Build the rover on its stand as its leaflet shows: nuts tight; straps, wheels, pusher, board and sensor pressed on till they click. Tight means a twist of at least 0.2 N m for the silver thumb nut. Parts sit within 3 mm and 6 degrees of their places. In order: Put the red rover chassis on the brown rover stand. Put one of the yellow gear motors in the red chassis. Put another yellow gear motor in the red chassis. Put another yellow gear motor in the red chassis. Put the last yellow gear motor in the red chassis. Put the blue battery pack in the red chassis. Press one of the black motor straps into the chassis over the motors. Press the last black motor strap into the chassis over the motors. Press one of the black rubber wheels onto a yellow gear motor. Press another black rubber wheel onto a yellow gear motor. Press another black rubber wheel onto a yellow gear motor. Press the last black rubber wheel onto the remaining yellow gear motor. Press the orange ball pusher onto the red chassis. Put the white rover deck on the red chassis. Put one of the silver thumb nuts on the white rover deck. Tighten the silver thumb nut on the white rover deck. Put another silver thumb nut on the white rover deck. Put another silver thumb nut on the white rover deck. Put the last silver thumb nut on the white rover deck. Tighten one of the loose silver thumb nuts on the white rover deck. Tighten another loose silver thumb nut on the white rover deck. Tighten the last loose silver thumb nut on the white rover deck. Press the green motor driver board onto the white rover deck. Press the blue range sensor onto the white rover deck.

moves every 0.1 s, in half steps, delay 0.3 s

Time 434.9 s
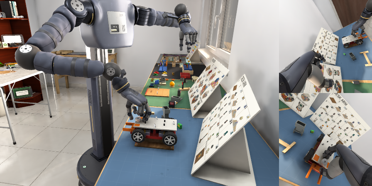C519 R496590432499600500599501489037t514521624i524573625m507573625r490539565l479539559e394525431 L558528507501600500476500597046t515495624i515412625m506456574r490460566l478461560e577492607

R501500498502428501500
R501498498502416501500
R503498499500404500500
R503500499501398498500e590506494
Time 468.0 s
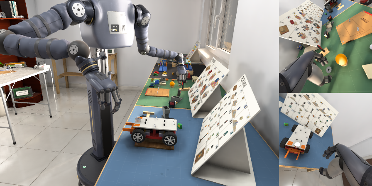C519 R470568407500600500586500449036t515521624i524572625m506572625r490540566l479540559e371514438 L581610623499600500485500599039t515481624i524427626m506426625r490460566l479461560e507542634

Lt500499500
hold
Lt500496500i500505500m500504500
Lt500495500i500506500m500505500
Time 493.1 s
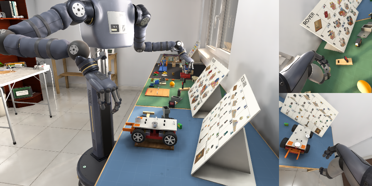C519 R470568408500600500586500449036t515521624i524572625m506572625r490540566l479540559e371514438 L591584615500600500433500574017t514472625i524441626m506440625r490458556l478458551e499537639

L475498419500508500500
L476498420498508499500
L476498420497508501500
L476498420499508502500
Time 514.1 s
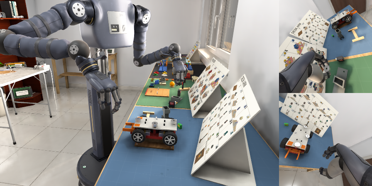C519 R470568407500600500586500449036t515521624i524572625m506572625r490540566l479540559e371514438 L556583529500600501477499597017t515469624i524437625m506438625r490457556l478458551e501562603

L470498418500504500500e536508456
L469498417498504499500e528508451
L468498419497504501500e531504453
L466498421499504502500e535500454
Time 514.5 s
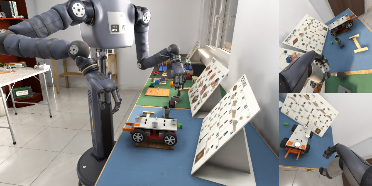C519 R470568408500600500586500449036t515521624i524572625m506572625r490540566l479540559e371514438 L550582510500600501480499598017t515469624i524437625m506438625r490457556l478458551e509564594

L467498424500504500500e540498454
L464498424497504501500e544494454
L464498424499504502500e536494449
L464498424499504502500e533492443
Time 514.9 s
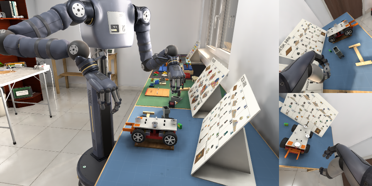C519 R470568407500600500586500449036t515521624i524572625m506572625r490540566l479540559e371514438 L542582492499600501483499599017t515469624i524437625m506438625r490457556l478458551e517565583

L465498422e537488443
L467498424498504499500e541482441
L466496425e540478438
L464498424499504502500e537474436
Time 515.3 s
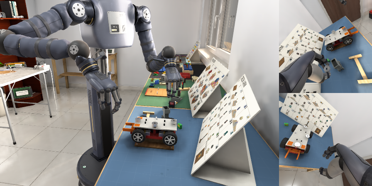C519 R470568408500600500586500449036t515521624i524572625m506572625r490540566l479540559e371514438 L534581476499600500486500599017t515469624i524437625m506438625r490457556l478458551e525563571

L464498424499504502500e535470432
L467498424e524472430
L467498424499504502500e499478429
L464500424e479480431
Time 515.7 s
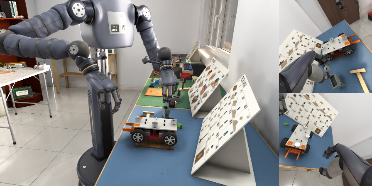C519 R470568408500600500586500449036t515521624i524572625m506572625r490540566l479540559e371514438 L528581461499600500488500599017t515469624i524437625m506438625r490457556l478458551e531559560

L466504430498504499500
L476520450
L489532472
L495524490
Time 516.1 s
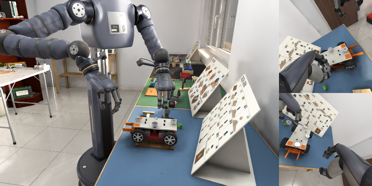C519 R470568407500600500586500449036t515521624i524572625m506572625r490540566l479540559e371514438 L519581442498600501491499600017t515469624i524437625m506438625r490457556l478458551e531552541

L498508499499500502500
hold
hold
hold
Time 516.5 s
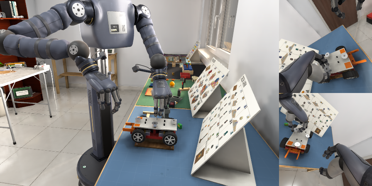C519 R470568407500600500586500449036t515521624i524572625m506572625r490540566l479540559e371514438 L517586436499600500492500600017t515469624i524437625m506438625r490457556l478458551e528552538

hold
hold
L500508500
L500516500
L499518502
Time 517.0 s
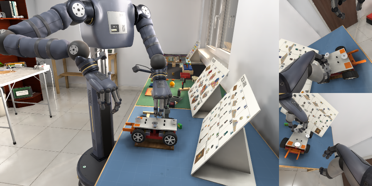C519 R470568407500600500586500449036t515521624i524572625m506572625r490540566l479540559e371514438 L517586436498600500492500600017t515469624i524437625m506438625r490457556l478458551e528552538

L500516500
L500510500
hold
hold
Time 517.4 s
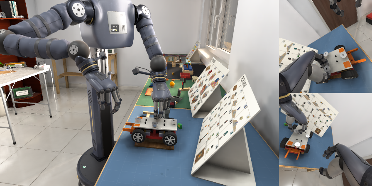C519 R470568407500600500586500449036t515521624i524572625m506572625r490540566l479540559e371514438 L516589436498600500492500600017t515469624i524437625m506438625r490457556l478458551e528552539

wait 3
Lt501493498i499504499m500503499
Lt500501500i500501500m500501500
Lt500502500i500498500m500498500
Lt500503500i500497500m500497500
Lt500503500i500496500m500496500
Lt500507500i500492500m500492500r500501502l500501501
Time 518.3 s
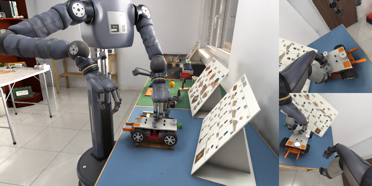C519 R470568407500600500586500449036t515521624i524572625m506572625r490540566l479540559e371514438 L516590436498600500492500600019t515471625i524437625m506437625r490457556l478458551e527552539

Lt500507500r500503503l501502505
Lr500502506l500501504
Lm501498500r500501504l501502504
Li499500500r500500503l500501504
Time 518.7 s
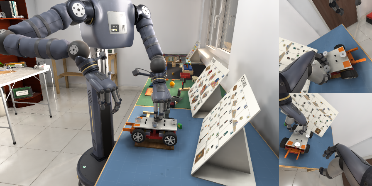C519 R470568408500600500586500449036t515521624i524572625m506572625r490540566l479540559e371514438 L516590436498600500492500600031t514476625i524430625m506431625r490458557l478459551e527552539

Lr500500502l501501504
Lr500500502
L500492500r500500502
L500482500r500500502l500500501
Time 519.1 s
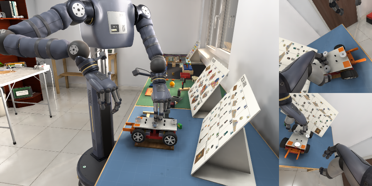C519 R470568407500600500586500449036t515521624i524572625m506572625r490540566l479540559e371514438 L516590436498600500492500600037t514480624i524427625m506427625r490460562l478461557e527552539

L500474500r500500502
L500472500
L500480500
L500492500
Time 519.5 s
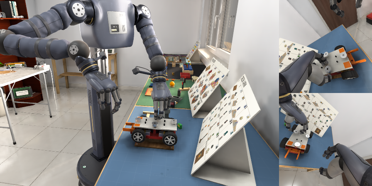C519 R470568407500600500586500449036t515521624i524572625m506572625r490540566l479540559e371514438 L516588436498600500492500600037t514480624i523427625m507427625r490460565l479461559e528552539

hold
hold
hold
hold
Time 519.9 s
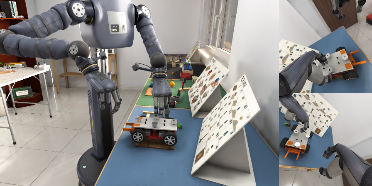C519 R470568407500600500586500449036t515521624i524572625m506572625r490540566l479540559e371514438 L516584436498600500492500600037t514480624i523427625m507427625r490460566l479461559e528551538

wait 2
R516498505500490500500t500499500i500502500m500501500 L509486515501502498500
R533498508500480500500 L520476533
R547504512500472500500i500501500 L537482555500504500500
R553510516500466500500 L548492574500506500500
R556512516500464500500 L553498582500506500500e555504578
R556512516500464500500 L552500584500506500500e556496581
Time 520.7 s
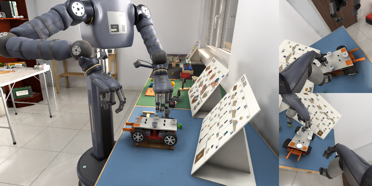C519 R475568408500600500591500458038t515521624i524573625m506573625r490540566l479540559e374516437 L519581441499600500493500600037t514480625i523427625m507427625r490460566l479461559e531552540

R556512516500464500500 L553500582502506501500e548494583
R554512515498464499500 L553500582502506501500
R554514515499464497500 L553500582500506500500
R556514516501464498500 L552498584500506500500
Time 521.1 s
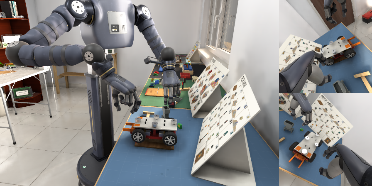C519 R487571412499600500599501484038t515520624i524573625m506573625r490540566l479540559e385524435 L531580459500600500498500600037t514480625i523427625m507427625r490460566l479461559e541553557

R556512516500464500500 L552498584500506500500
R555512513500464500500 L551500581501506498500
R555512513500464500500 L551502581503504499500
R554512515500466500500 L549500577502504501500
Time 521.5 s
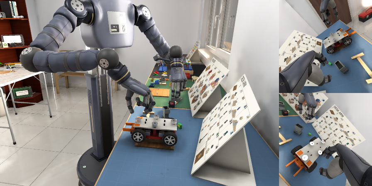C519 R499574415500600500599500512038t515520624i524573625m506573625r490540566l479540559e398529432 L542580477500600499502501600037t514480625i523427625m507427625r490460566l479461559e549550576

R556512516498466499500 L541498563500504500500
R556514516498464499500 L530500547500504500500
R554514515500464500500 L513500524
R555512513500464500500 L505500508
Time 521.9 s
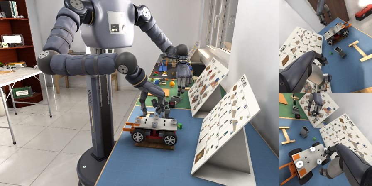C519 R512577418500600500593500538038t515520624i524573625m506573625r490540566l479540559e414532431 L553580494500600500506500600037t514480625i523427625m507427625r490460566l479461559e555543595

R554514515500464500500
R553514514500466500500
R544518513500472500500
R534518509498478499500
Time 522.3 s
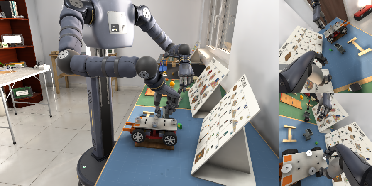C519 R524580421500600500579500562038t515520624i524573625m506573625r490540566l479540559e432532432 L556580498500600500507500600037t514480625i523427625m507427625r490460566l479461559e556539601

R517512506498488499500 L498500499
hold
R498500499
hold
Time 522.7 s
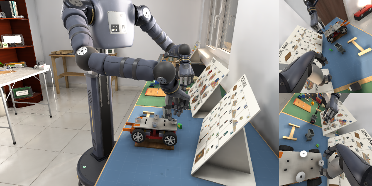C519 R533584424500600500565500576038t515520624i524573625m506573625r490540566l479540559e448529435 L556580499500600500507500600037t514480625i523427625m507427625r490460566l479461559e556539601

hold
hold
hold
hold
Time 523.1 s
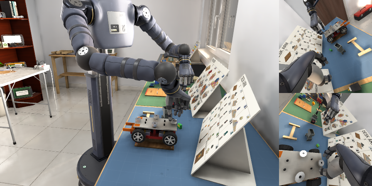C519 R533584424500600500565500576038t515520624i524573625m506573625r490540566l479540559e449529435 L556580498500600500507500600037t514480625i523427625m507427625r490460566l479461559e556539601

R498512499
R500522500
R502526501
R500524500
R500514500
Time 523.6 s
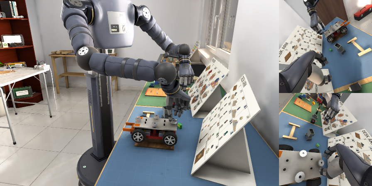C519 R533585424500600500565500576038t515520624i524573625m506573625r490540566l479540559e449529435 L556580498500600500507500600037t514480625i523427625m507427625r490460566l479461559e556539601

R500504500
R500500500
hold
Rt500504500i500495500m500496500
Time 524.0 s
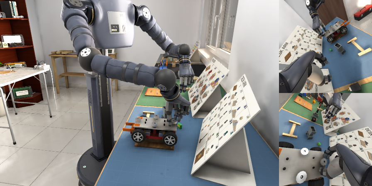C519 R533590424500600500565500576038t515520624i524573625m506573625r490540566l479540559e451530437 L556580498500600500507500600037t514480625i523427625m507427625r490460566l479461559e556539601

Rt500512500i500488500m500488500
Rt500504500i500496500m500497500
R500500500500502500500t501510498i499496499m500496499r500500499
Rt502520494i498491497m500492497r500500497l500500498
R500500500500506500500t503531488i498484495m499484494
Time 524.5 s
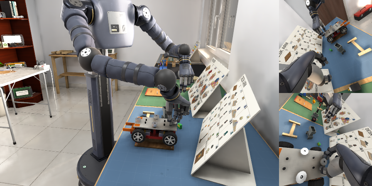C519 R533590424500600500565500576024t515527625i524566626m506566625r490540566l479540559e451530437 L556580498500600500507500600037t514480625i523427625m507427625r490460566l479461559e556539601

R499498502500514500500t503530487i498483494m499486494r500500497l500500497
R499498502500532500500t503523492i498486496m499491497r500500497
R499498502500550500500t504518494i498488497m500494498r500500497l501501498
R499500502500572500500t504517494i498489497m500495498r500500497l501501498
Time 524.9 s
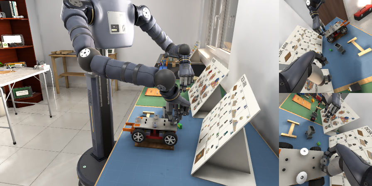C519 R533590424500600500569500572016t514533623i524564625m506562624r490540563l479540557e449531437 L556580498500600500507500600037t514480625i523427625m507427625r490460566l479461559e556539601

R500500504500590500500t504514495i499491497m501496498r500500497l500501498e433552525
R500500504501596498500l500500498e448564546
R501500503500596500500t504516495i498490497m500495498r500501498l500500498
R501500503500598500500t505518494i498489497m500494498r500501498l500501498e488548554
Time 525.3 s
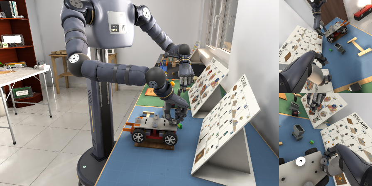C519 R533590424499600500593501538016t514532624i524564625m506563624r490540560l479541554e439536437 L556580498500600500507500600037t514480625i523427625m507427625r490460566l479461559e556539601

R502500504498602499500t505520493m499493497
R502500504497604501500r499501499l500501499
R504500505499604502500i498489496e548526555
R505500503499604502500t505519493m500495498r500502499e561506535
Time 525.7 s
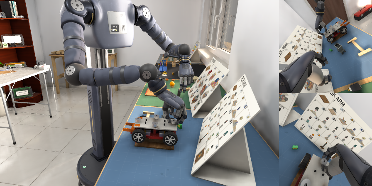C519 R533590424500600501594500465017t514532623i524564625m506563624r490541557l478541552e432547447 L556580498500600500507500600037t514480625i523427625m507427625r490460566l479461559e556539601

R506500501499604502500
R504500500499606502500e592490549
R505500503499606502500t507521493m500495498e598472535
R508500502501604503500e598448504
